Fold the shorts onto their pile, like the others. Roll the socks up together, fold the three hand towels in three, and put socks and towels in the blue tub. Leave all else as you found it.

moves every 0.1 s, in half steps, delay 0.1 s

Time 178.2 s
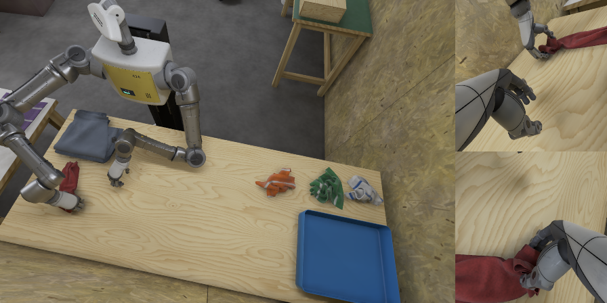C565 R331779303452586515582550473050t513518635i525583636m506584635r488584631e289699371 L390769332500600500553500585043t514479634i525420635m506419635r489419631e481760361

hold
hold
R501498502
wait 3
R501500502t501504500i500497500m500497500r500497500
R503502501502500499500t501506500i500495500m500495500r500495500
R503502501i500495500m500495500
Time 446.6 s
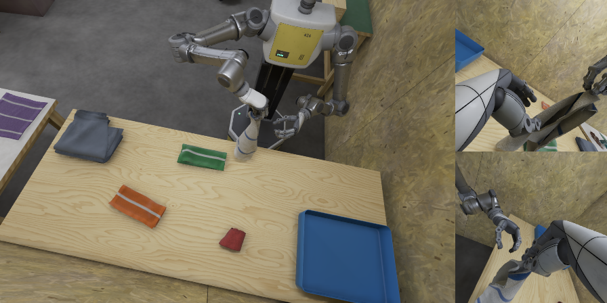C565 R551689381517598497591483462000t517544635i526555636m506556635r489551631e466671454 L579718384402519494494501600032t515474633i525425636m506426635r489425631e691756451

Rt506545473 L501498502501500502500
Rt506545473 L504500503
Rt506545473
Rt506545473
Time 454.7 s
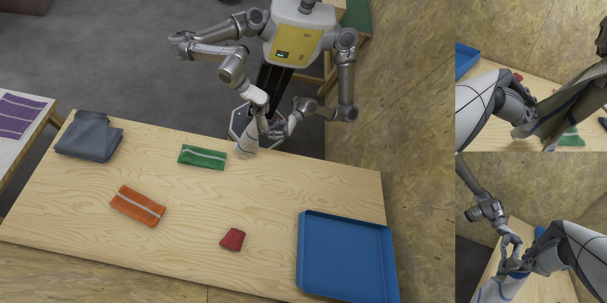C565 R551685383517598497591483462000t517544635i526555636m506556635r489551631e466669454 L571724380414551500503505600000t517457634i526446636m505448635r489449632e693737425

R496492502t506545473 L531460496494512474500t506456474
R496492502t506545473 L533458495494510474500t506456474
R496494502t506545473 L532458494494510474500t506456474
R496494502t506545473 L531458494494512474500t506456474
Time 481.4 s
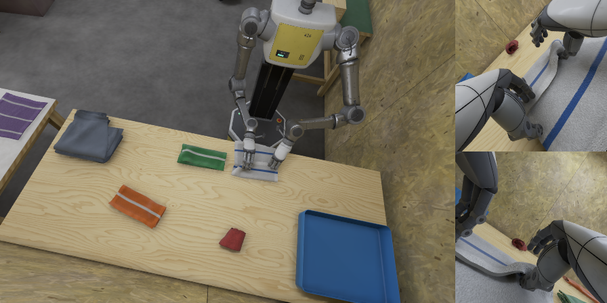C565 R555777356489567426490426434054t513516634i524586635m506586635r488586631e538767493 L593782366499600493551506586054t513484634i525415635m507415635r489414631e691728417

R518496500e492498488
R521496501e492498488
R521496501e492498488
R518496500e492496488
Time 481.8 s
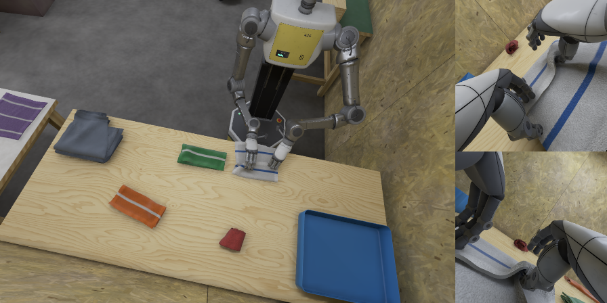C565 R558777356489567427490426433054t513516634i524586635m506586635r488586631e537767491 L593782366499600493551506586054t513484634i525415635m507415635r489414631e691728417

R518496500e494496487
R516496501e491496486
R512496503e490496487
R505498502
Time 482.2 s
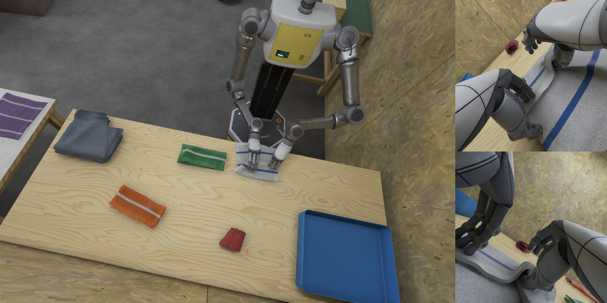C565 R562776356489567427490426433054t513516634i524586635m506586635r488586631e536766489 L593782366499600493551506586054t513484634i525415635m507415635r489414631e691728417

hold
hold
hold
R495498503e489498494
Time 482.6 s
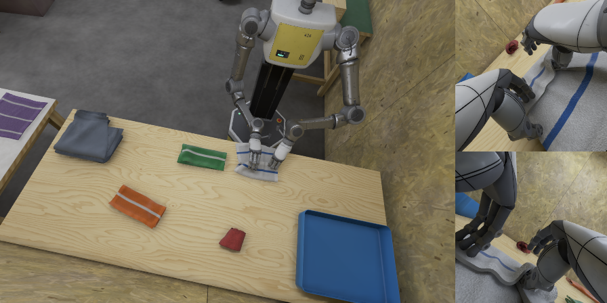C565 R562776356489567427490426433054t513516634i524586635m506586635r488586631e535766489 L593782366499600493551506586054t513484634i525415635m507415635r489414631e691728417

R489500501e478496491
R482500500
R475500499
R473500499497500499500
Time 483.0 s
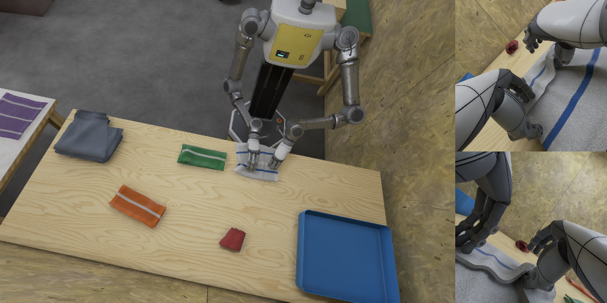C565 R559777355489567427490426433054t513516634i524586635m506586635r488586631e531765488 L593782366499600493551506586054t513484634i525415635m507415635r489414631e691728417

R474498501
R472498502
R472498502
R472498502
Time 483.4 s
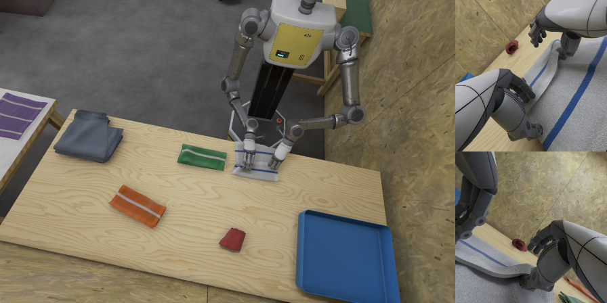C565 R554777355489567426490425434054t513516634i524586635m506586635r488586631e528765489 L593782366499600493551506586054t513484634i525415635m507415635r489414631e691728417

R472498502
R472498502
R473498504
R474498506
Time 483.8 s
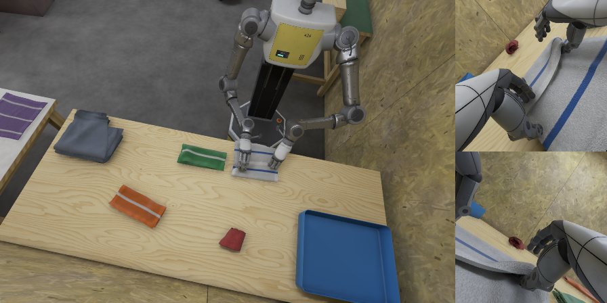C565 R548777355489567426490426434054t513516634i524586635m506586635r488586631e524764490 L593782366499600493551506586054t513484634i525415635m507415635r489414631e691728417

R474496506
R474496506e478492499
R474494506
R473494504
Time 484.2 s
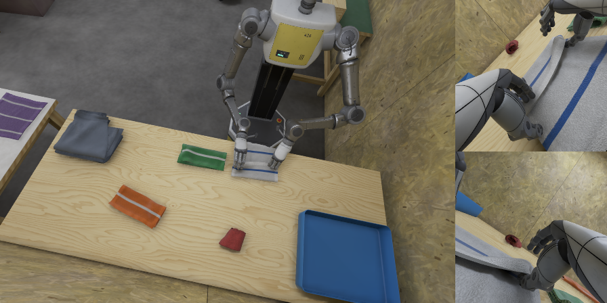C565 R542776356489567426490425434054t513516634i524586635m506586635r488586631e520763491 L593782366499600493551506586054t513484634i525415635m507415635r489414631e691728417

R474496506
R474498506
R474498506
R475496507
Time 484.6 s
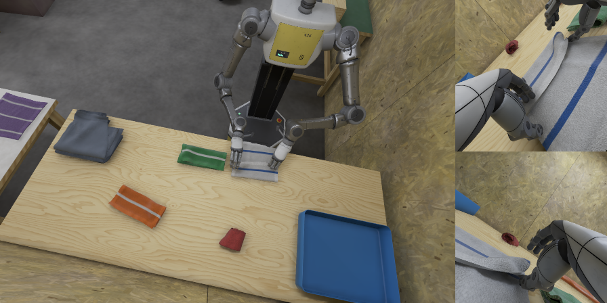C565 R536776357489567426490426434054t513516634i524586635m506586635r488586631e516762493 L593782366499600493551506586054t513484634i525415635m507415635r489414631e691728417

R476496509
R479496508
R485498505
hold
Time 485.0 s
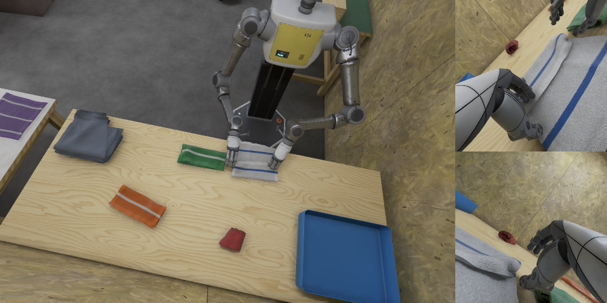C565 R531776358489567426490425434054t513516634i524586635m506586635r488586631e514762495 L593782366499600493551506586054t513484634i525415635m507415635r489414631e691728417

hold
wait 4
R503498501
hold
hold
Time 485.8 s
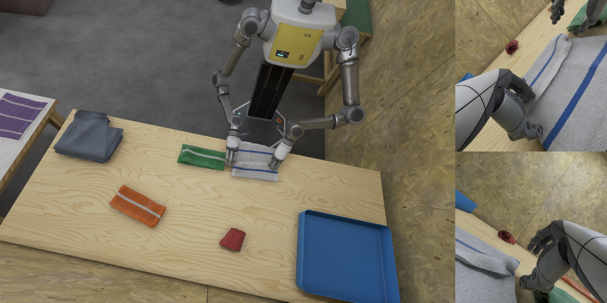C565 R531776358489567426490425434054t513516634i524586635m506586635r488586631e513762495 L593782366499600493551506586054t513484634i525415635m507415635r489414631e691728417

hold
R504492503
R505488502
R509482500501500502500
R513480500
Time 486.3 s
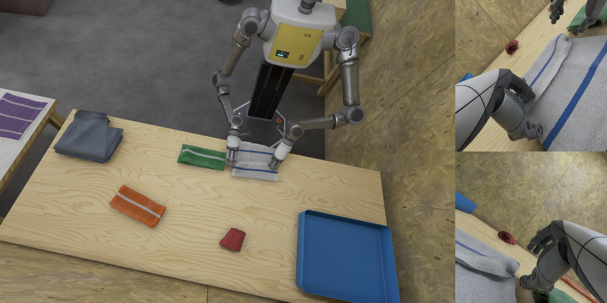C565 R532775358489567426490425434054t513516634i524586635m506586635r488586631e513762495 L593782366499600493551506586054t513484634i525415635m507415635r489414631e691728417

R518484500
R522488499
R522494496
R522498496
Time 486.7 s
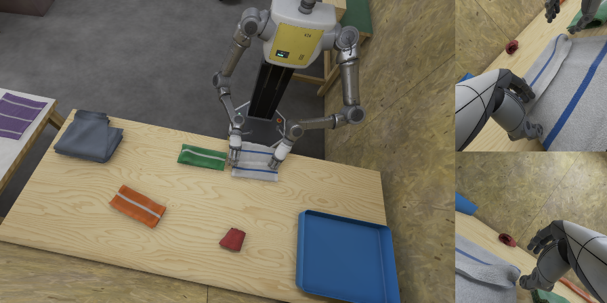C565 R535772358489567427490426434054t513516634i524586635m506586635r488586631e514762493 L593782366499600493551506586054t513484634i525415635m507415635r489414631e691728417

R522502496e508502485
R522506496
R516512497
R511516499
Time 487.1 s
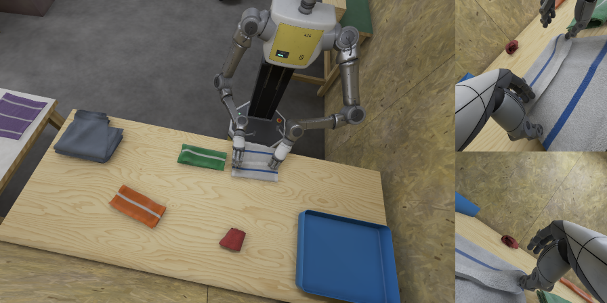C565 R540773356489567427490426434054t513516634i524586635m506586635r488586631e517762491 L593782366499600493551506586054t513484634i525415635m507415635r489414631e691728417

R503514507
R500510513
R496504520
R493500523
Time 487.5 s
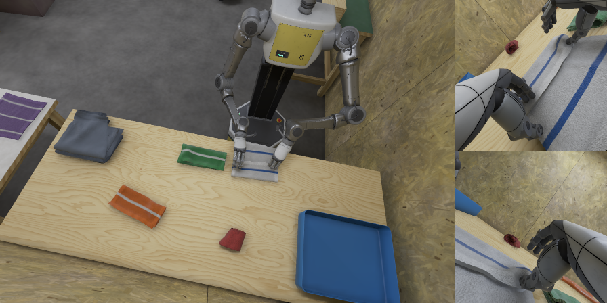C565 R541776357489567427490426434054t513516634i524586635m506586635r488586631e518763492 L593782366499600493551506586054t513484634i525415635m507415635r489414631e691728416

R492498526
R493500523
R495498518
R496498515
